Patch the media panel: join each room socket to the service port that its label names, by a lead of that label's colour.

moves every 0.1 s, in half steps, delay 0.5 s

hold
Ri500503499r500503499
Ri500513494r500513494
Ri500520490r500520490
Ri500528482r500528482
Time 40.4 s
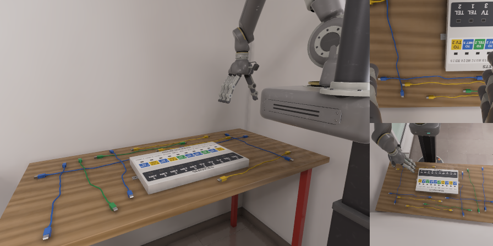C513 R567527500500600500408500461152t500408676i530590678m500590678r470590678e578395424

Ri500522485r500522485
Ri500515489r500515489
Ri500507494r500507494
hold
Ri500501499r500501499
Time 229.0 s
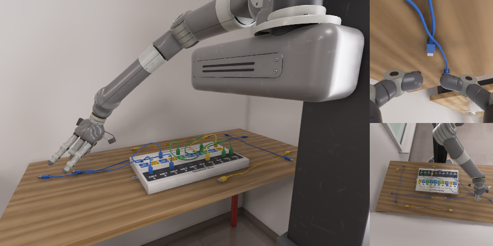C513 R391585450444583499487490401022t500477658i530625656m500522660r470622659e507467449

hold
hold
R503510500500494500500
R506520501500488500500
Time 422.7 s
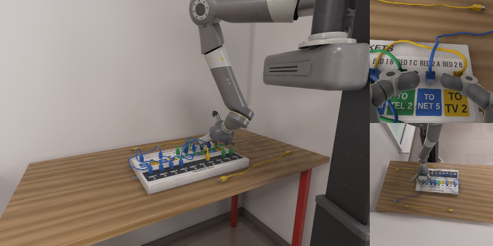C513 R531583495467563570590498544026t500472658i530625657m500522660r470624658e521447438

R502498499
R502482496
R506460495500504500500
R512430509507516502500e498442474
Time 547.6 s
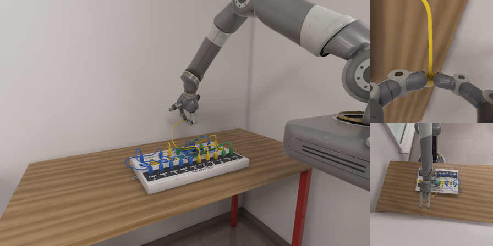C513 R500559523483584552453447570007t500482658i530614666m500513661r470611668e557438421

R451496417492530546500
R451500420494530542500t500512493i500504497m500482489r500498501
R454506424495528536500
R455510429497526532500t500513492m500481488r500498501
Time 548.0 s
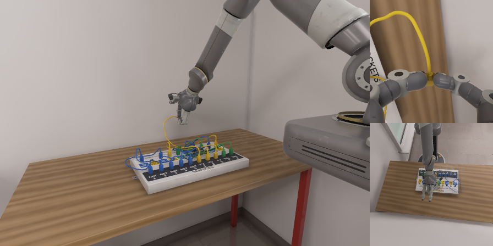C513 R491553505460574553496440580007t500482659i530610669m500513661r470609669e559430412

R456512433497526530500
R458514437499526526500i500503498m500479487r500497502
R460518440499528523500
R462524446500528520500t500514491i500502499m500478486r500497502
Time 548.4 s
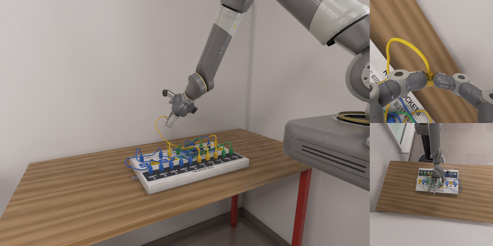C513 R478552485449560561537452579007t500482659i530610669m500513661r470607670e551429402

R466530453500528517500
R470538460499530516500t500515490i500499501m500477485r500497501
R473544467498530511500
R479550475499528508500t500516490m500476484r500498501
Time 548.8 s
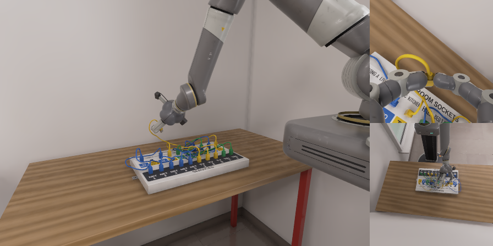C513 R470555473450552569559462571007t500482659i530611668m500513661r470605671e541434392

R485554484498524507500
R494548492498518504500t500517489i500499500m500475483r500498501
R498534497498512501500
R499518498t500519488m500472481r500497501
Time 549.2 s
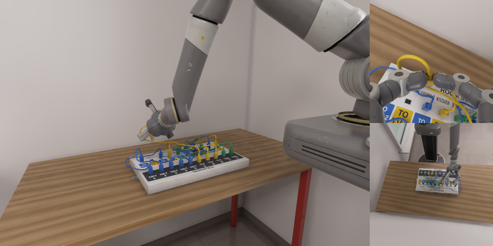C513 R463562463460547579577471556007t500482659i530612667m500513661r470601673e529444383

R500506500
Rt500520487i500504497m500471479r500497501
hold
hold
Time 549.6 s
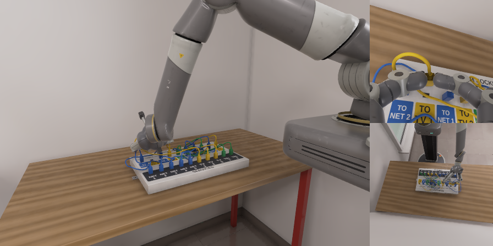C513 R461572460471546584587475543007t500482659i530608670m500512661r470600674e522454380

Ri500507496m500470479r500506498
Rr500515492
Rr500517490
Ri500506496r500516490
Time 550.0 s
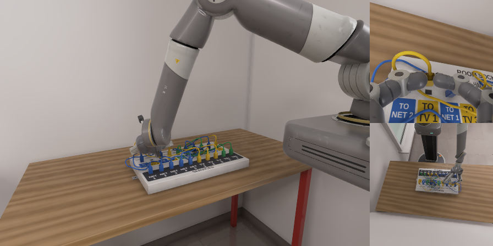C513 R461574460472547584587475542007t500482659i530603673m500513661r470596675e521455380

Ri500506495r500515489
Ri500506495r500512491
Ri500506495r500509492
hold
hold
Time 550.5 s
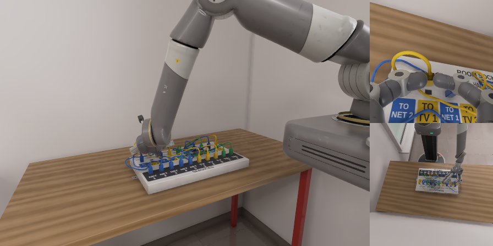C513 R461574460472547584587475542007t500482659i530608671m500512661r470612666e521455380

R503504498499504498500
R506510495498506497500
R508514494496508495500
R509512496496508495500
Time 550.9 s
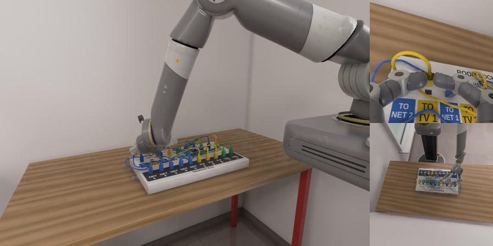C513 R461574460472547584587475542007t500482659i530609670m500512661r470625657e522455380

R506506498
R502502499
hold
hold
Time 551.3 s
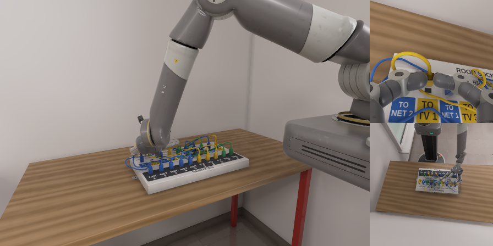C513 R462576459477549584588474539007t500482659i530609670m500512661r470626655e521456380

hold
R500498503
R498500504
R498506507
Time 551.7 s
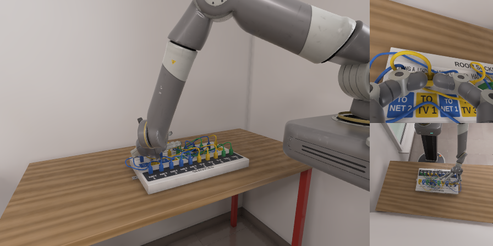C513 R462577459479550584589473538007t500482659i530609670m500512661r470626655e521456380

R500514507
R503516508
R502514506
hold
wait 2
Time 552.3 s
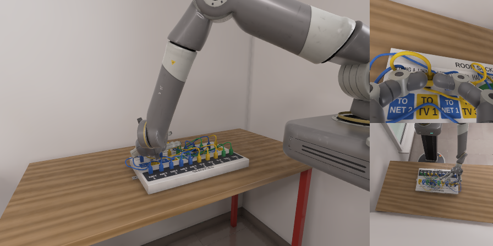C513 R462578460479550584589473538007t500482659i530609669m500512661r470626655e520458380

R500504503
R500508503
hold
R500506503498500501500
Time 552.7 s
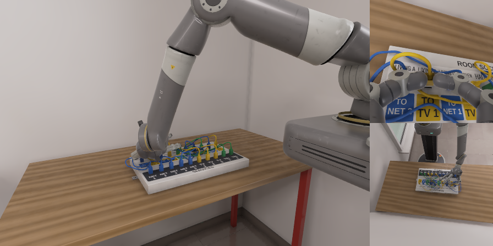C513 R462580461478550584589474538007t500482659i530609669m500512661r470626655e520459381

R504506505491500512500
R509506508483500520500
R513506510481502521500
R513508510483502520500
R508508507490500513500
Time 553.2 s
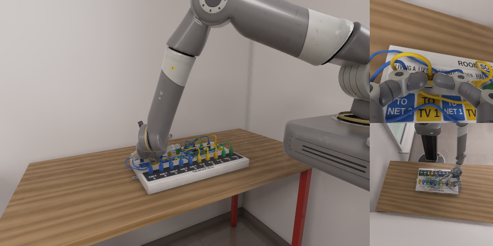C513 R462580461478550584589474539007t500482659i530609669m500512661r470626655e519459381

hold
hold
hold
R502508506500500503500
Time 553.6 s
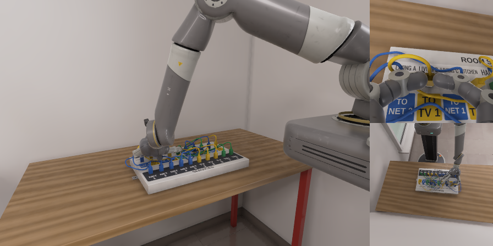C513 R464581462470556577591493540007t500483659i530609669m500512661r470626655e523454386

R503510508498500504500
R502514506
R500514507499500498500
R499518508500500497500
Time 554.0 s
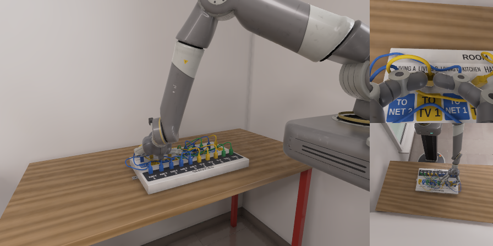C513 R464581462469556576591496540007t500483659i530609669m500512662r470626655e524454387

R497522510
R497526510t500516490
R497528510500502497500
R496530508502502493500
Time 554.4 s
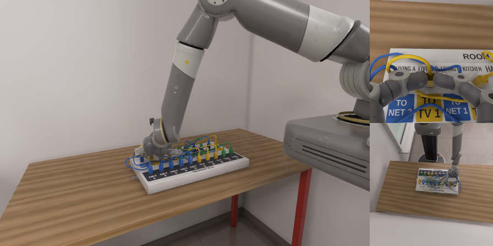C513 R464582462467556576591498541007t500483659i530609669m500513662r470627654e524454388

R494530509502502489500
R496524511501502494500
R497524512500504500500t500511493
hold
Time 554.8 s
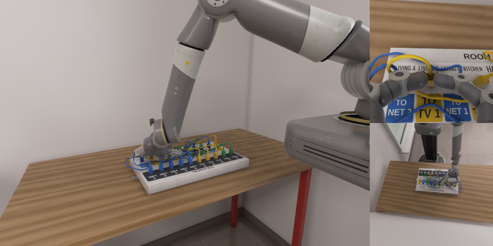C513 R464582462467556576591498541007t500483659i530609669m500513661r470627654e523455388

hold
hold
R496524511500504497500
hold
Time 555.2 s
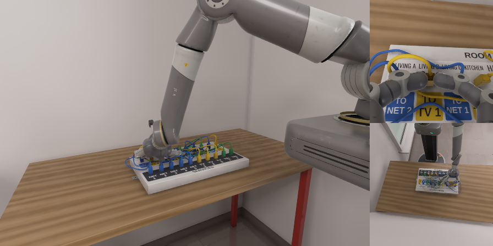C513 R464584462467556576591497542007t500483659i530609669m500513662r470627654e523456388

R496522511t500501500i500519484m500490493r500497503
R498512507t500494501i500520482m500512498
R498502501t500493501i500517485m500514498r500497504
R498498501t500492501i500506495m500516499r500497503
Rt500492501i500504496m500506501r500497503
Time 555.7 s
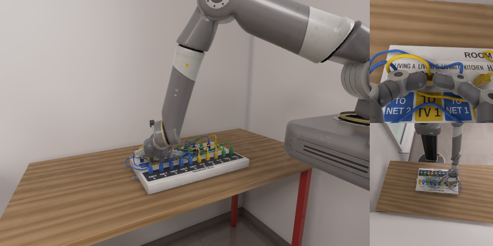C513 R464584462467556576591497542007t500482658i530609669m500512661r470627654e523456388

R497498502t500494500i500502498m500499501
R497498502t500495500i500500499
R499494498i500499501m500497500
R501490494t500498501
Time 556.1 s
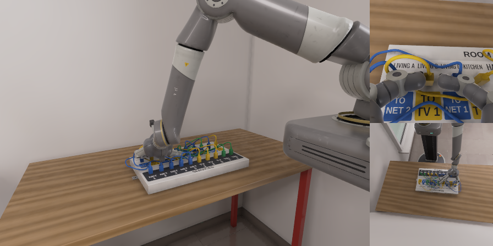C513 R465583462468557576591496541022t500478658i530624658m500523659r470625656e523455388

R502492496t500500501r500501500
Rt500503500r500501499
R500500500t500504500r500501499
hold
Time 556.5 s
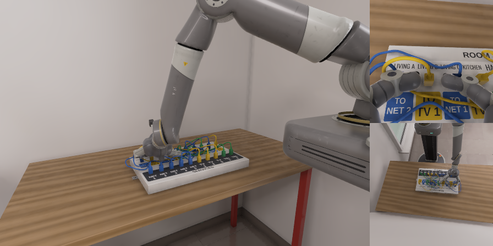C513 R464582462469557576591496540026t500473658i530625656m500522660r470623658e523454387

Rr500503497
hold
R501498494
R497496482
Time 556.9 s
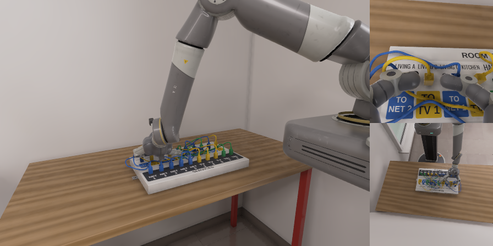C513 R465582461469557576591496540024t500475658i530625657m500522660r470622659e524454386

R491492472
R485486466
R479480465
R477472469
R479468478
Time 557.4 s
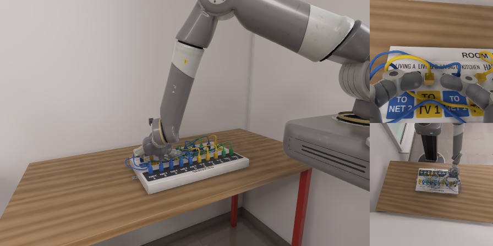C513 R464581460469557576591496540023t500476658i530625657m500522660r470622659e524453385

R484472489
R491480494
hold
hold
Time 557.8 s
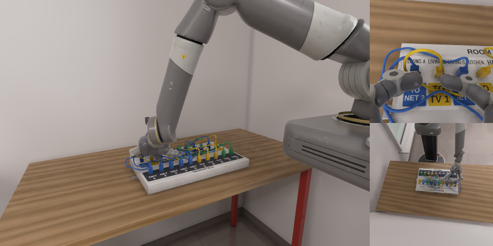C513 R460577452469557576591496540023t500476658i530625657m500522660r470622659e524450381

hold
hold
R496520508500496503500m500498499r500502498
R492540516499494506500t500503499i500496503m500494498r500500499
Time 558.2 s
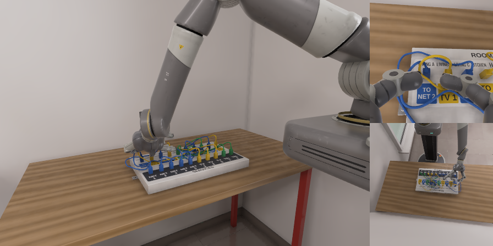C513 R458572451469557576591496540023t500476658i530625657m500522660r470622659e526448379

R491544522501494504500t500501499i500499500m500498499r500503498
R491536522500494503500t500504498i500495504m500494498r500501499
R491524519t500500501i500503498m500502501r500505496
R491516519t500500501r500505496
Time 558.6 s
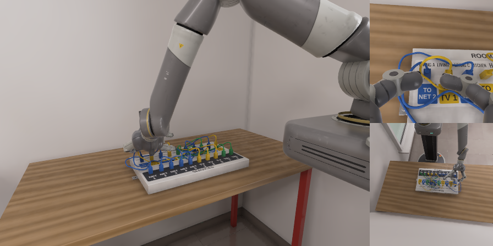C513 R457575452467556576591497542022t500476658i530625657m500521660r470621660e525449380

R494510512501500502500t500499501
R496504508m500502501r500503497
Rt500499501
Rt500498501
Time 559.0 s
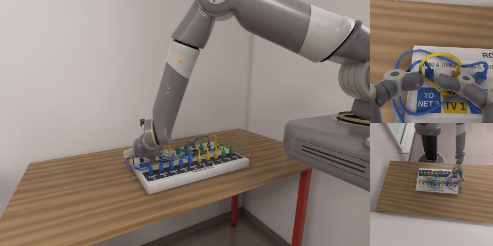C513 R455582456464556575590498544015t500478657i530622659m500517658r470620661e522456384

hold
Ri500499500
Rt500504500m500496500
Rt500505500
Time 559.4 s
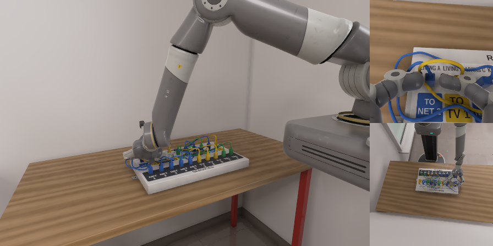C513 R454583457464555575590499544019t500478658i530625657m500520660r470624657e521458385

Rt500505500m500495501
Rt500505499m500495500
Rm500495500
Rt500504500m500494500
Rt500504500m500499500
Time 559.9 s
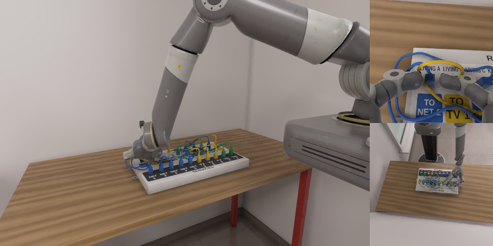C513 R454583458464555575590499544016t500479658i530621660m500518660r470625657e521458385

Rt500505499
R500502503t500504497m500493496r500499501
Rt500510494i500502499m500482490r500494505
Rt500515489i500498502m500473482r500493506
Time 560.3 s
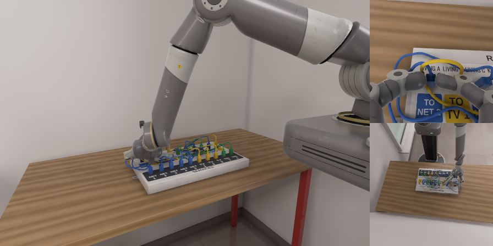C513 R454583457464555575590499544008t500482659i530620661m500514661r470625657e521458385

Rt500518488i500494505m500471480r500492506
Ri500492506m500471479r500492506
Ri500491507m500470479r500492506
Ri500493505r500492505
Ri500493505r500492505
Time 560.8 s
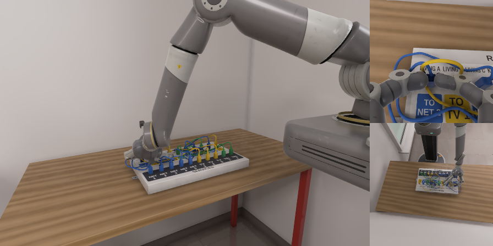C513 R454583458464555575590499544007t500483659i530620661m500514661r470620660e521458385

Rt500519487i500496503r500492505
Ri500497502r500492505
hold
Ri500499500r500492505
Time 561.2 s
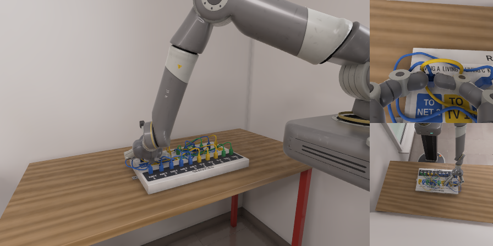C513 R454583458464555575590499544007t500483659i530613667m500513661r470613666e521458385

R498504504499500498500
R495506506500500497500i500498501r500492505
R495510506502500499500i500495503r500492505
R496514508i500494503r500492505
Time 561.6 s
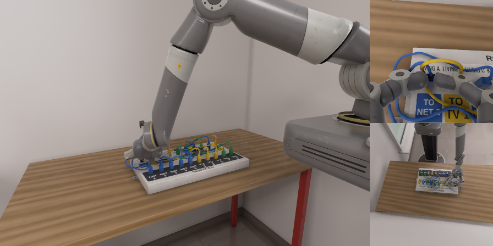C513 R454583457464555575590498544007t500483659i530607671m500513661r470609668e521458385

R496520508
R496524508i500497502r500494503
Ri500496502r500495503
hold
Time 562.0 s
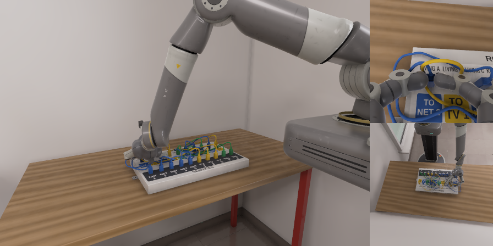C513 R454583458465555576590496544007t500483659i530605672m500514661r470605671e521458384

Ri500499500r500494503
Ri500499500r500495502
Ri500499500m500470479r500497502
R498512504t500513491i500506497m500478485r500502499
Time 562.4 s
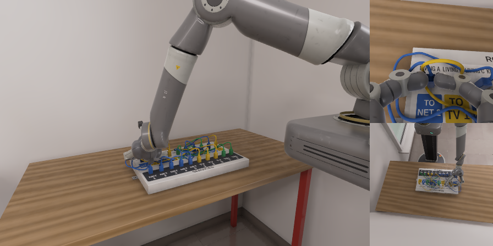C513 R454583458466555576590495544007t500483659i530599675m500514661r470605672e520459384

R498502501t500502497i500517490m500494494r500509495
R498500501t500493500i500521487m500506499r500516489
R498498501t500492500i500518488m500509499r500516488
R500496500t500492500i500514489m500510500r500511490
R502496499t500494500m500506501r500505496
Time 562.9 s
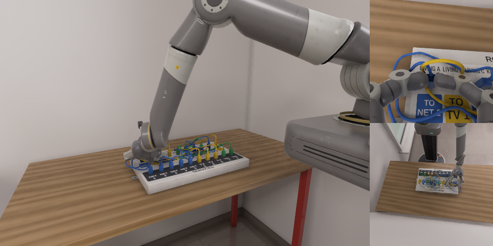C513 R454583458466555576590495544007t500483659i530600674m500513661r470605672e520459384

R502492496m500502500r500505496
R504490492t500497500m500499500r500503497
R502492493m500499500r500504496
Rt500499500
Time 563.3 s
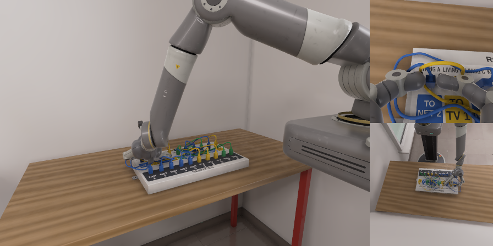C513 R454583458465555576590496544022t500477658i530622660m500522660r470620661e521458384

Rt500501500
Rt500502500
R502498499
R504494492
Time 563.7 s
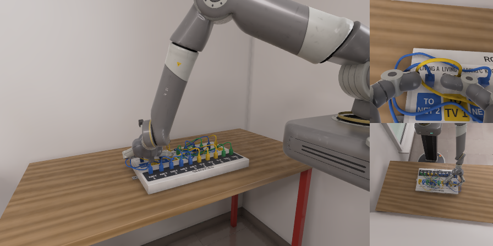C513 R454581457465555575590496544025t500474657i530625657m500522660r470623659e522456384

R508490487
R510482483
R511474482
R510462483
R508454487
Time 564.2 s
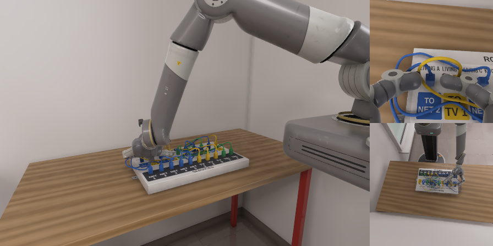C513 R455580455465555575590497544023t500475657i530625657m500522660r470625657e522455383

R504450492
R502454496
R502470499
hold
